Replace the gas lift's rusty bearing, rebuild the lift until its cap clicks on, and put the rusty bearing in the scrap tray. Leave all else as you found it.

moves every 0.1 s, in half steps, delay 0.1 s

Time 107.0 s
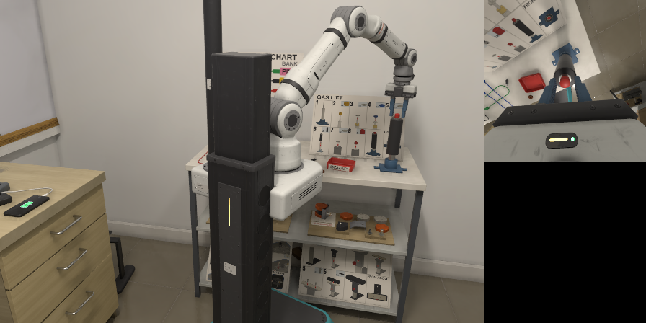C520 R657594643500600500580500441036e586503593

R498462499
R485454499
R467460496
R440486494
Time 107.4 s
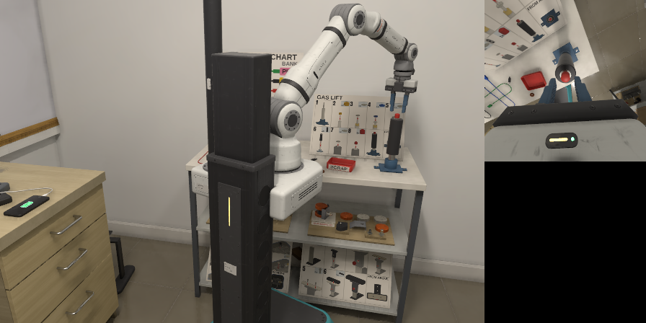C520 R655587643500600500580500441036e582499591

R416514491
R406536489
R406550489
R407558490
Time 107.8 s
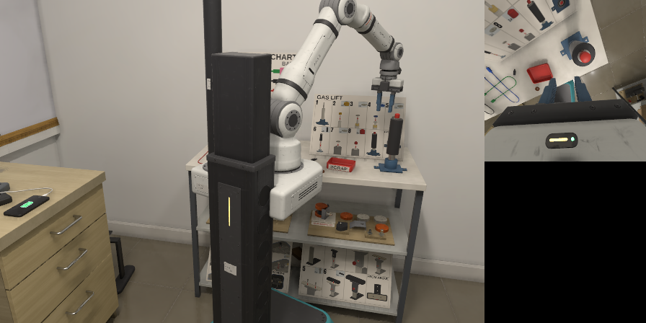C520 R638591641500600500580500441036e572491589

R410562489
R413564488
R414566490
R417568492
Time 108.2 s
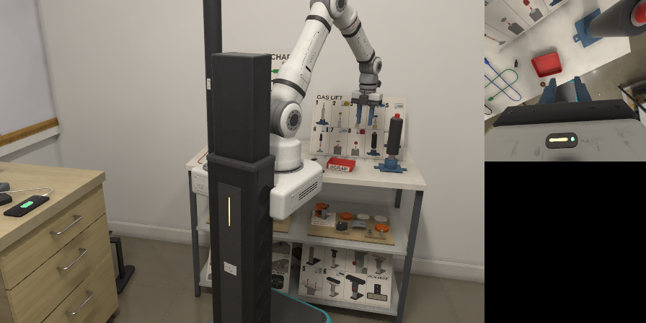C520 R618605639500600500581500441036e566488589

R418570490
R420572491
R422574491
R424576490
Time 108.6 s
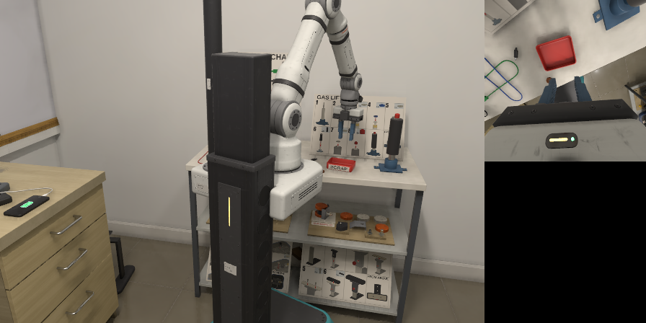C520 R601621638500600500581500441036e563490595

R426578491
R435580492
R445578494
R464560495
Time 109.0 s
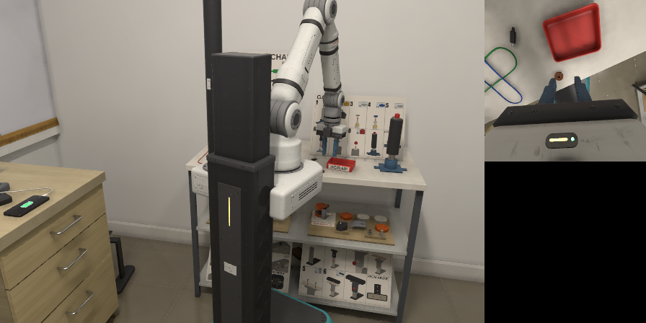C520 R587636636500600500581500441036e563494602

R482536497
R492518499
R496510499
R498506499
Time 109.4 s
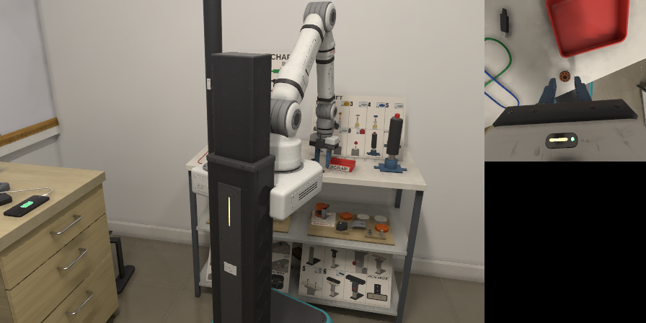C520 R582645636500600500581500441036e565500609

hold
hold
hold
R500516500
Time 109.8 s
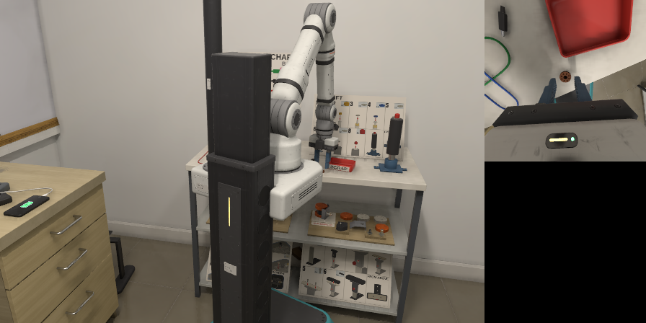C520 R582646635500600500581500441036e565500609

R500530500
R500526500
R500512500
R501506498
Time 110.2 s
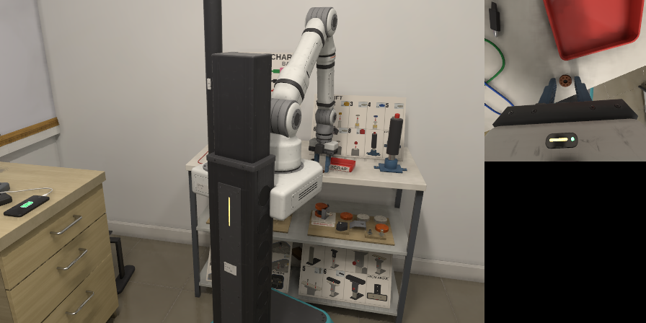C520 R582651636500600500581500441036e567504613

hold
R500502500
hold
hold
hold
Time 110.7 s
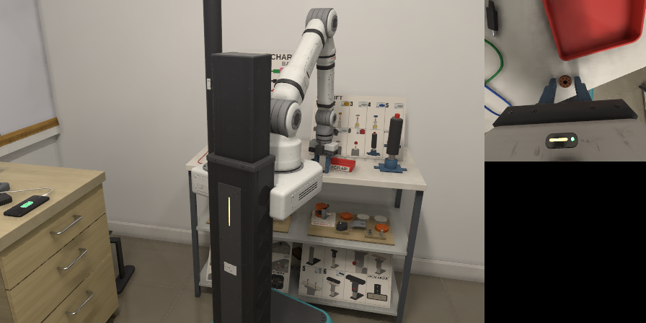C520 R582652636500600500581500441036e567504613

R500498500500500500464
hold
R500500500
hold
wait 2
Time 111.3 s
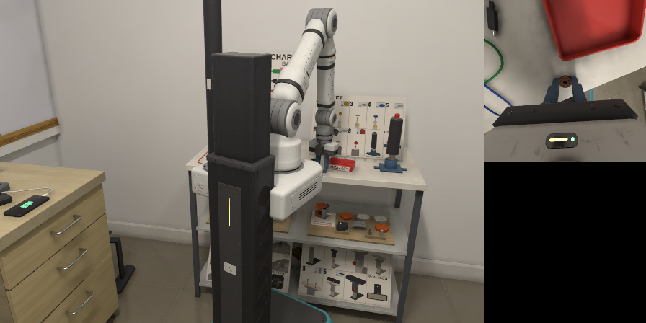C520 R582652636500600500581500441024e567504613

hold
hold
R500490500
R502476501
R509448504
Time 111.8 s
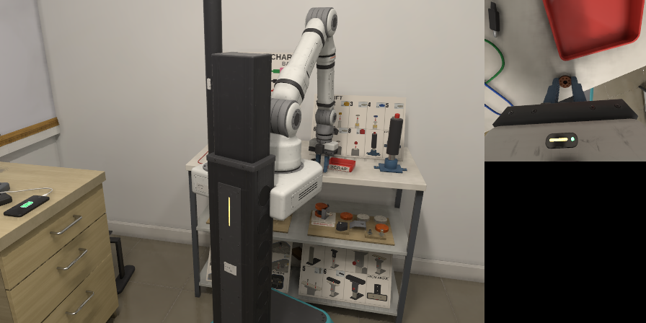C520 R582649636500600500581500441023e566502611

R524426511
R549428528
R575448539
R589486547
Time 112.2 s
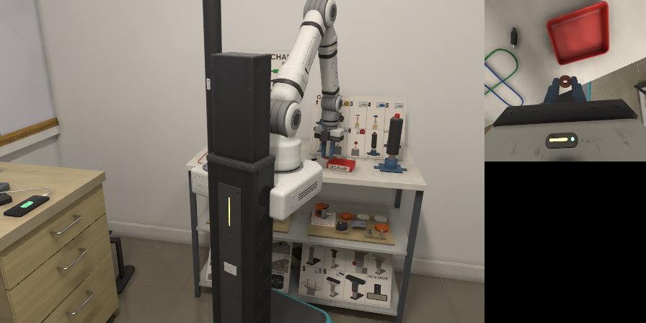C520 R589636640500600501581500441023e564496604

R585516546
R559530531
R528528515
R511518504
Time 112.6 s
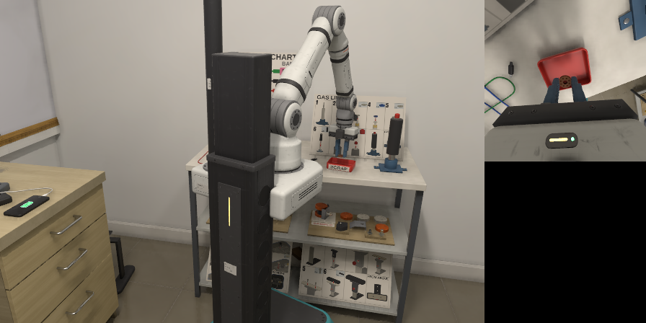C520 R605640648499600500581500441023e573504608

R506510502
R502506501
hold
R500500500
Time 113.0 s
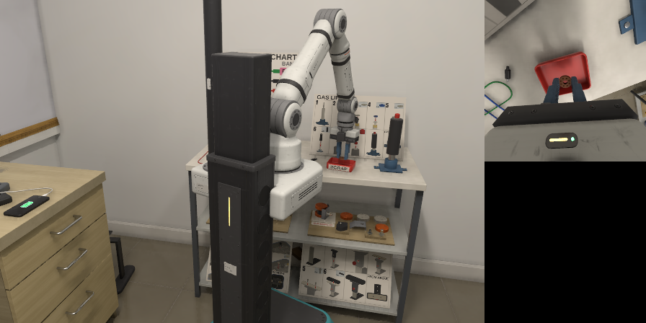C520 R606641648500600500581500441023e574505609

R500500500
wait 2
R500524500
R500546500
R500544500
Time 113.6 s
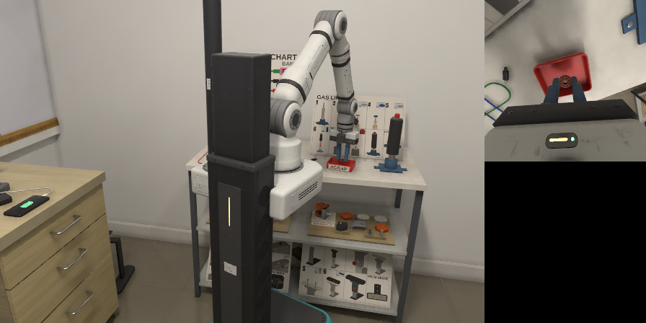C520 R606645648500600500581500441023e575506610

R500524500
R500510500
R500508500
R500506500
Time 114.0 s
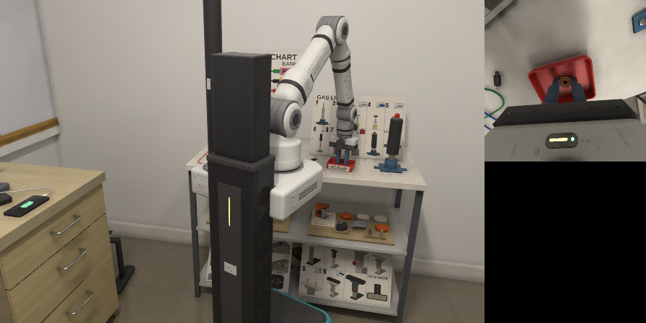C520 R606650648500600500581500441023e577511613

R498504499
hold
hold
R500500500
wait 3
R500500500500500500515
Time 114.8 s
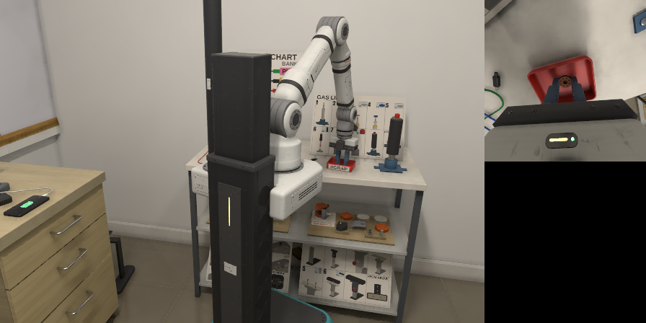C520 R606650648500600500581500441023e577511613

R500500500500500500513
hold
hold
hold
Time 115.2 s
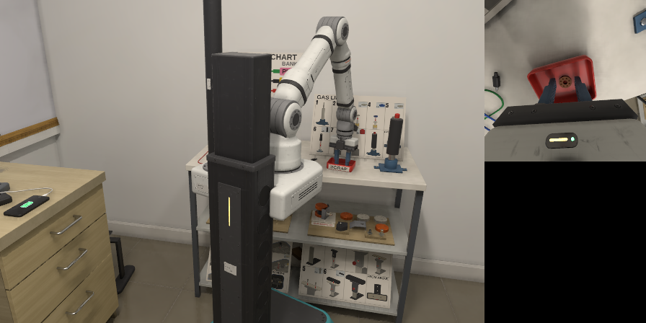C520 R606651648500600500581500441036e577511613

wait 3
R500470500
R499442497500500500524
R492432488
R484436479
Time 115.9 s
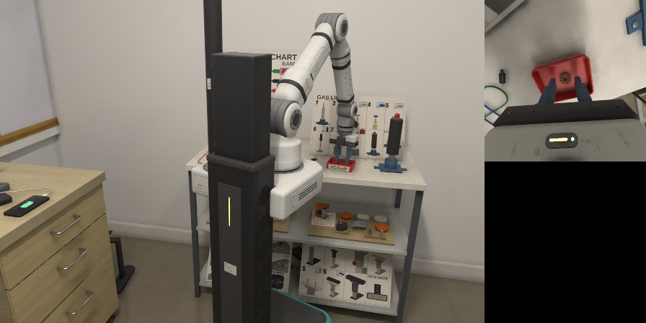C520 R606643648500600500581500441044e574504608

R480436473
R476436467
R482452474
R489472485
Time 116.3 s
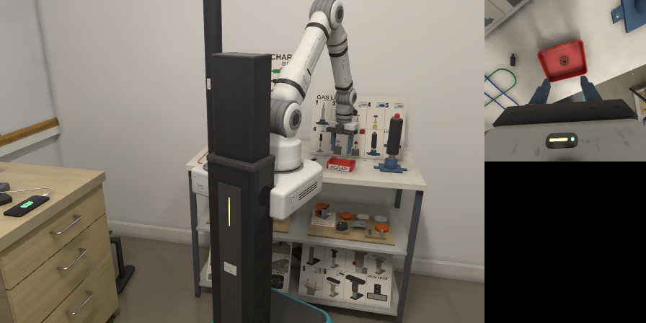C520 R602631642500600501581500441060e568496601

R494486493
R497492497
R497496497
R499498497
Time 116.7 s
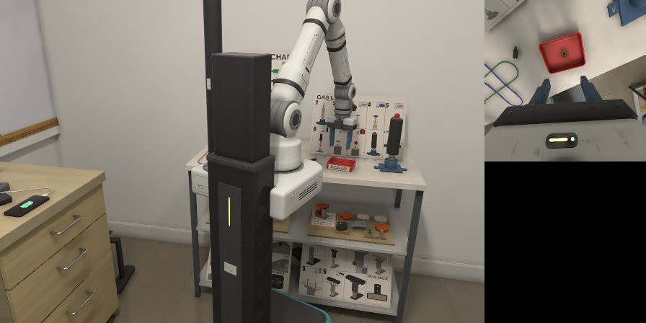C520 R600626640500600500581500441060e565492598

hold
R500498500
hold
hold
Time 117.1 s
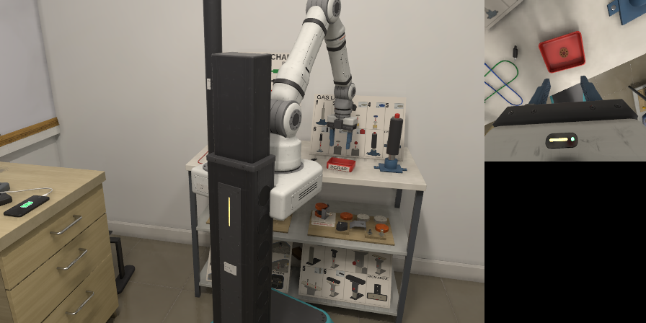C520 R600626640500600500581500441060e565492598

hold
hold
hold
hold
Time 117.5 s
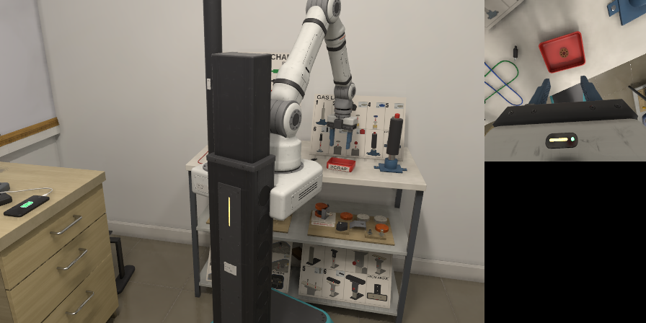C520 R600626640500600500581500441060e565492598

done
